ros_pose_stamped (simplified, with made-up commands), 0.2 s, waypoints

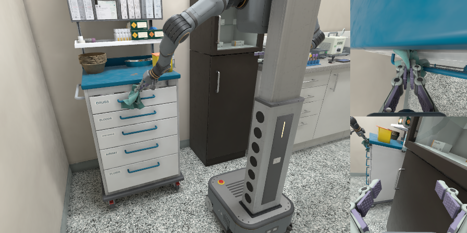R 477 -331 1025, 44 90 -7, 88 -40 26, 106. L 377 592 919, 48 58 -66, 16 -80 -58, 3. Camera -858 805 1297, 86 -31 -41, -35 -94 -3
right_pose: {position: {x: 0.4769, y: -0.3313, z: 1.0246}, orientation: {x: -0.563, y: -0.467, z: -0.621, w: 0.282}}
right_gripper: {position: 0.1059}
left_pose: {position: {x: 0.3772, y: 0.5917, z: 0.9192}, orientation: {x: -0.911, y: 0.003, z: -0.261, w: 0.319}}
left_gripper: {position: 0.0030}

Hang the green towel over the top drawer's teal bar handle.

right_pose: {position: {x: 0.4770, y: -0.3313, z: 1.0244}, orientation: {x: -0.563, y: -0.467, z: -0.621, w: 0.282}}
left_pose: {position: {x: 0.3567, y: 0.5940, z: 0.9142}, orientation: {x: -0.911, y: 0.003, z: -0.261, w: 0.320}}
left_gripper: {position: 0.0054}
